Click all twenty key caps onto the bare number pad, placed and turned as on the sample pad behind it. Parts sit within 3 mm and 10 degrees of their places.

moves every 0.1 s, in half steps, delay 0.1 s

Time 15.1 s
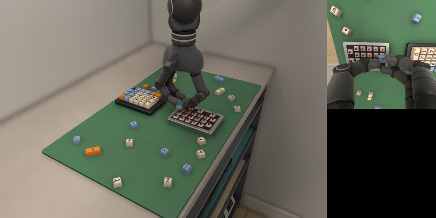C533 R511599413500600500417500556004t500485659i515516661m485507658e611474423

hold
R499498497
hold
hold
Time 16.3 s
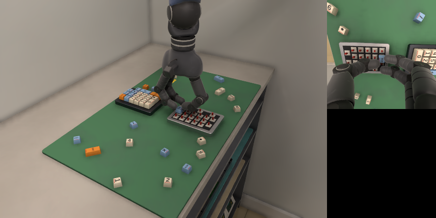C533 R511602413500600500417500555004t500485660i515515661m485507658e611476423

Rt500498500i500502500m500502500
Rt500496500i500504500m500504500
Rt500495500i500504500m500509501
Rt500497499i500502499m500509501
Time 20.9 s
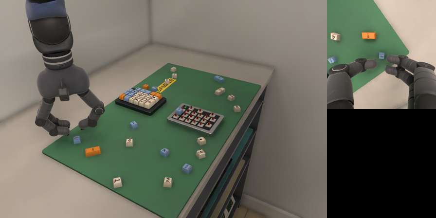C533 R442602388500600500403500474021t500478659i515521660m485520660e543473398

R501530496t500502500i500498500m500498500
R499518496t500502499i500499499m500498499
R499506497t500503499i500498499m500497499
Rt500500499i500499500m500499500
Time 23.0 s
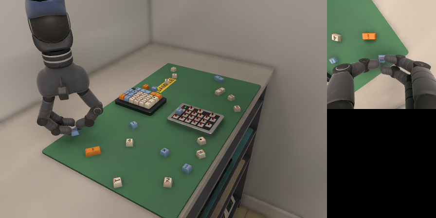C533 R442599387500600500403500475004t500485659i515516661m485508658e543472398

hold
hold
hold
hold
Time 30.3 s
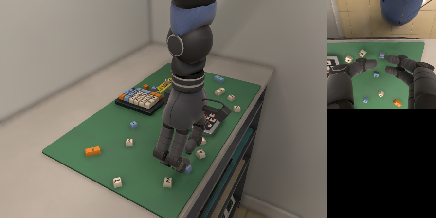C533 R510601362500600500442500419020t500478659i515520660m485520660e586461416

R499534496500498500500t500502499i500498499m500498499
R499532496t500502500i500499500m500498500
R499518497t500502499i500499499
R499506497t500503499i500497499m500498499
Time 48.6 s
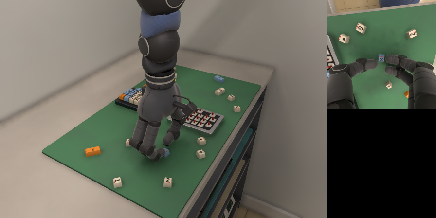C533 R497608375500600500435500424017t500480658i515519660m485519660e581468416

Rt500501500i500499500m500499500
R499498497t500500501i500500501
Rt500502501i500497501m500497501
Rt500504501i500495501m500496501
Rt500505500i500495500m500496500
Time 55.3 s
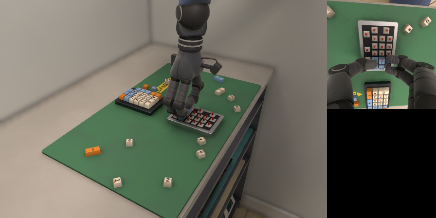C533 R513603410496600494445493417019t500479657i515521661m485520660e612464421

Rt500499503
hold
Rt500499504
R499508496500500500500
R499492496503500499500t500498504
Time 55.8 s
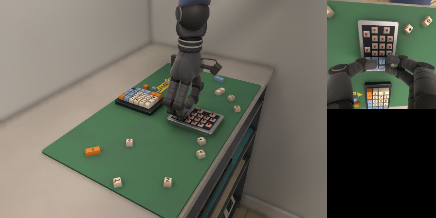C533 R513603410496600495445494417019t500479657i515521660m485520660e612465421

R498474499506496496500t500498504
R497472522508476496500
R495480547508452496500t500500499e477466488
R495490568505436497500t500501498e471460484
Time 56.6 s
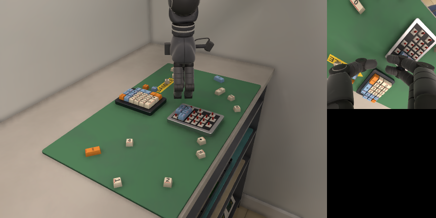C533 R512599431500600499510499401020t500478659i515521660m485520660e604454416

R491494585502420501500e465490491
R493498586502420501500e461494491
R493500586501420503500e455496489
R493498584501420503500
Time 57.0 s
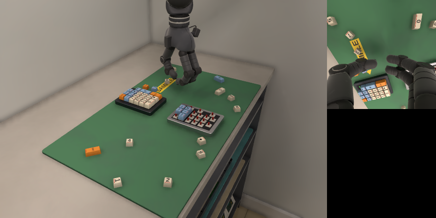C533 R510599451500600499566499425020t500478659i515521660m485520660e596450414

R494496582502422501500e457516496
R495498578504426501500e468532506
R496508564504438501500e477544511
R497514547502454501500e482546511
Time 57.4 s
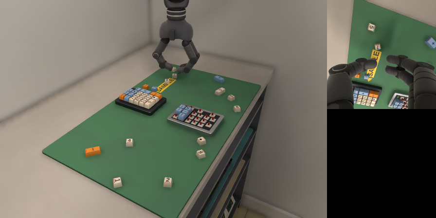C533 R509599470500600499597500474020t500478659i515521660m485520660e587452413

R496510524502476501500
R499502504502492501500
hold
hold
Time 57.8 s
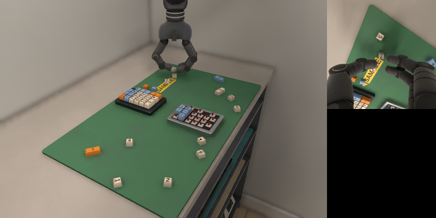C533 R508601475500600499600500491020t500478659i515521660m485520660e585457414

R498514499t500502500i500498500m500498500e500536513
R496530499t500502499i500498499m500498499e504554518
R499530497500502500500t500502500i500498500m500498500e503548516
R499516497t500501499i500498499m500499499e501534511
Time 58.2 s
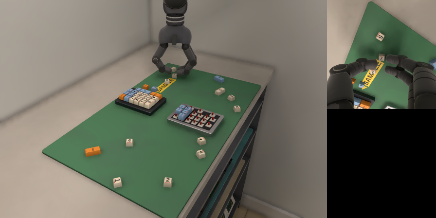C533 R508606475500600500600500490017t500480658i515519660m485519660e586462416

R499504496t500499500i500499500m500501500e498522506
Rt500500501m500500501
Rt500500501
Rt500504500i500496500m500496500
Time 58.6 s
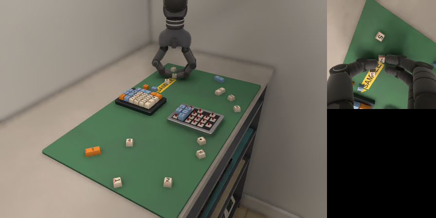C533 R508607475500600500599500490017t500480659i515518660m485519660e588465417

Rt500505500i500495500m500495500
Rt500505500i500495500m500494500
Rt500504500i500495500m500495500
Rt500499500i500499500m500495500
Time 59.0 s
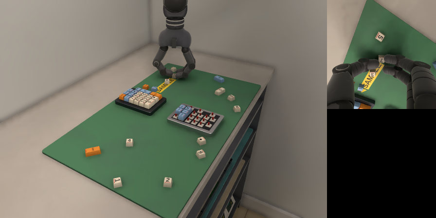C533 R508607475500600500599500490008t500484659i515515661m485514660e587465417

Ri500500499m500495499
Rt500501499i500498499m500500499
Rt500503498i500497499m500500499
Rt500505498i500496499m500499499
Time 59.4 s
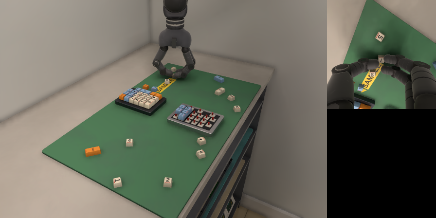C533 R508607475500600500599500490006t500483659i515514660m485510660e587465417

Rt500506497i500495498m500497499
R499496497
R499488497i500494497
R499476497e507510504
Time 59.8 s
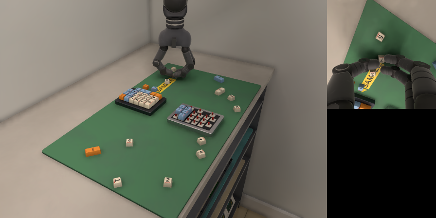C533 R508607475500600500599500490005t500484659i515515661m485508659e587465417

R501452498i500493496e518510508
R501438498e523508508
R499456496e509506503
Re493510502
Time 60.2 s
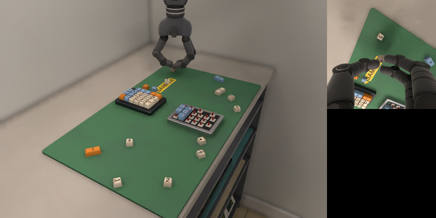C533 R508597475499600500599501490004t500485659i515515661m485507659e593464418

R497498497
hold
R500498494500504500500
R502496469500522500500e518520508
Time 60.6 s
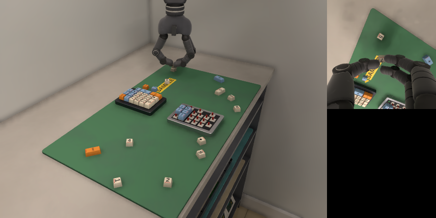C533 R508597475500600500599500489004t500485659i515515661m485507659e593464418

R504496442500544500500e534524513
R507498422501562498500
R507500410501574498500
R506500405500576500500
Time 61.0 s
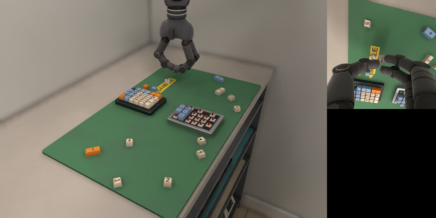C533 R509597462500600500589500454004t500485659i515515661m485507659e601466420

R506498405498578499500
R505496407498576499500e529522508
R505498409498574499500e525520506
R507498410498574499500e519524506
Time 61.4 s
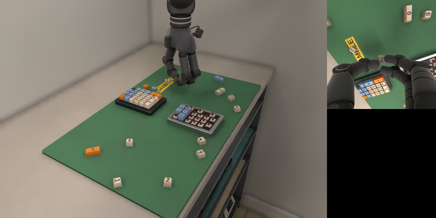C533 R510597441499600501547501412004t500485659i515515661m485507659e610471422

R507498410498574499500e513526506
R506498411498574499500e511524506
R505498409498574499500e509520505
R506500411498572499500e501512503
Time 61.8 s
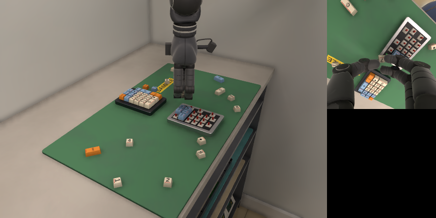C533 R512597422499600501492501400004t500485659i515515661m485507659e614474423

R504504419498566499500t500505498i500492496e493508502
R504508432498554499500e488492498
R502506454498536499500e487482496
R502502473498520499500e495484496
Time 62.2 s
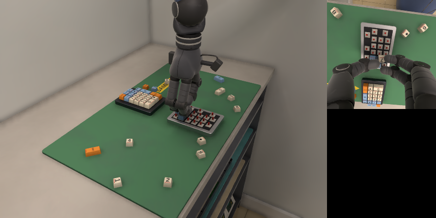C533 R513599405500600501447501415004t500485659i515515661m485507659e612473423

R499500489498508499500
R499498496
hold
hold
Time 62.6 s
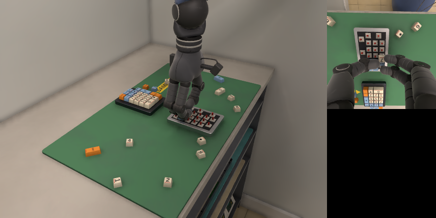C533 R514599404500600500444500417004t500485659i515515661m485507659e611472423

R499502497
R499508497500498500500
R499510497
R499508497
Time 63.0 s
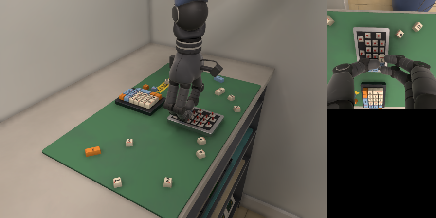C533 R513601404500600500444500417004t500485659i515515661m485507659e611473423

R499506497
R499504496t500503498i500494496
Rt500501499i500498499
R501498498t500499500i500501500m500501500
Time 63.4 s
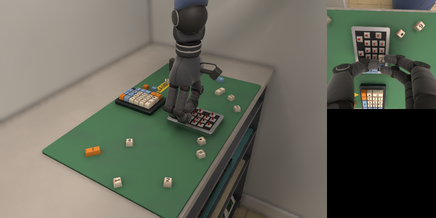C533 R513602404500600500444500417004t500484659i515515661m485507659e611474423

Rt500498500i500503500m500503500
Rt500496500i500504500m500504500
R499498497t500495500i500505500m500509501
Rt500497499i500502499m500508501
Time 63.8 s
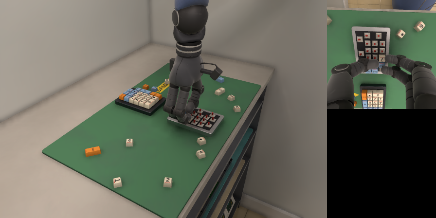C533 R514602404500600500444500417012t500481659i515518661m485512659e611474423

hold
Rm500503501
hold
Rt500498500i500502500m500503500
R499490497m500503500
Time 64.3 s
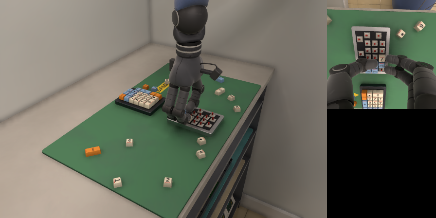C533 R513602404500600500444500417017t500479658i515519660m485518660e611474423

R499484497t500499500
R499486496
hold
hold
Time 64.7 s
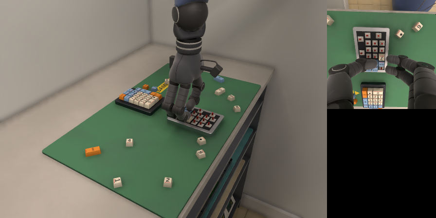C533 R513600404500600500444500417020t500478658i515521660m485520660e611473423

hold
R496500480494500504500
R492502466489500509500
R495506475492500506500
R499512491
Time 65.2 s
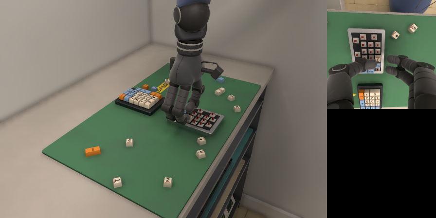C533 R513601400497600496445495417020t500478658i515521660m485520660e614475423

R499514497
R499514497
R499514496t500499502
hold
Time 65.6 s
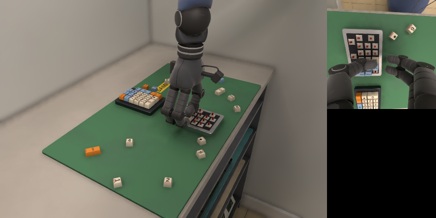C533 R513603399496600495444494417020t500479656i515521660m485521660e614477424

Rt500499504
hold
R498506493t500498505
R498490493501500498500e494490498
R503476497506502496500t500498505e491476495
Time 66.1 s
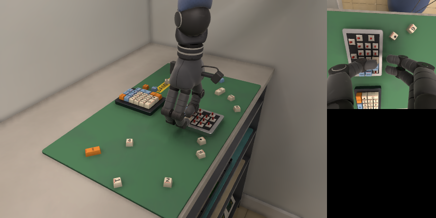C533 R513603399497600496444494417020t500478657i515521660m485521660e613477424

R524474510506514496500t500499502e516482497
R549480525506530496500t500501499e546490500
R572490538503542497500t500501497e573504503
R584496547501550498500e592512503
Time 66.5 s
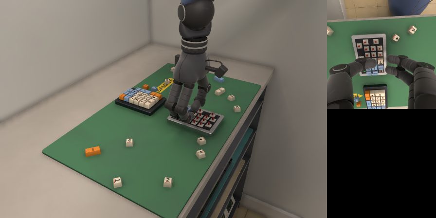C533 R518599402500600500435499424022t500477661i515521660m485521660e617473423

R589498550500554500500e597516498
R587498548500554500500e595514493
R587498548501554498500e598512490
R582498546501550498500e586516488
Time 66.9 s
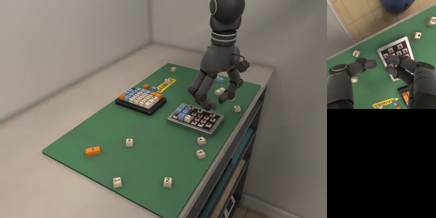C533 R537599413499600500410499456021t500478659i515521660m485521660e638475423

R568506537501540498500e573520490
R547514524501528498500e546520494
R522512511501514498500e520512498
hold
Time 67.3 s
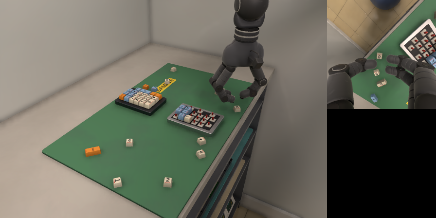C533 R553601422500600500401500486021t500478659i515521660m485521660e654479420

hold
hold
R501514496
R501532498500502500500t500502499i500498499m500498499
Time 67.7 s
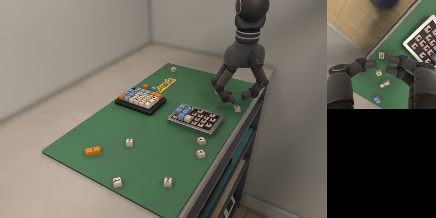C533 R553601423500600500401500487021t500478659i515521660m485521660e654478420

R501530498t500502500i500498500m500498500
R499518497t500501500i500499500m500499500
Rt500503499i500498499m500498499
Rt500500499i500499500m500499500
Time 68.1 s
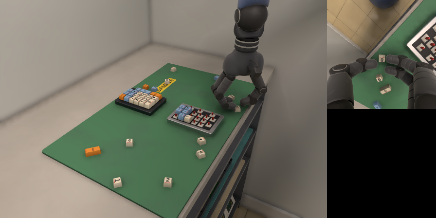C533 R553608423500600500401500488018t500479658i515519660m485519660e653482421

Rt500502499i500498499m500498499
R501498498t500503501i500496501m500496501
hold
Rt500503501i500496501m500496501
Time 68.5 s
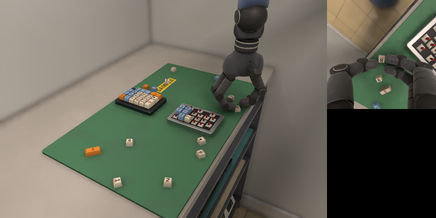C533 R553608423500600500401500488014t500481657i515517659m485517659e653482421

Rt500504500i500495500m500495500
Ri500495500m500495500
Rt500499500i500500499m500495500
Rm500495500
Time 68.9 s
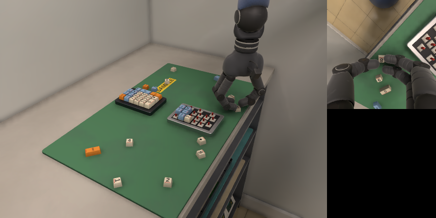C533 R553608423500600500401500488007t500484659i515514661m485512660e653482421

Rt500502498i500497498m500500499
Rt500505498i500495499m500499499
Rt500506497i500494498m500499498
hold
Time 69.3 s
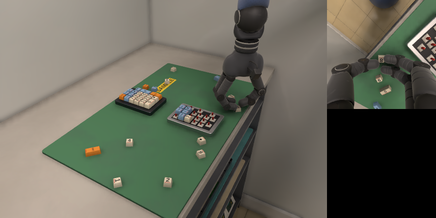C533 R553608423500600500401500488006t500483659i515514660m485509659e653482421

R499496497
R499488497i500493497
R499476497
R499454497e508476494
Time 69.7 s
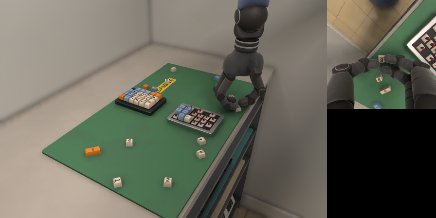C533 R553607423500600500401500488004t500484658i515515661m485507658e653482421

R499438497e509468492
R499456496
hold
hold
